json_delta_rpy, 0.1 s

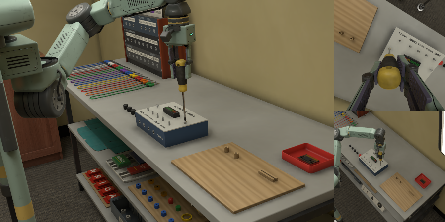R 653 -73 232, 0 0 -100, -42 91 0, 31. Base. Camera -8 -1182 576, 44 83 -34, 86 -50 -8

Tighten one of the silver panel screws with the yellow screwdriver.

{"arm": {"position": {"x": 0.3, "y": 0.2, "z": -0.1}, "rotation": {"roll": -0.1, "pitch": 0.0, "yaw": 12.5}, "grip": 0.16}}
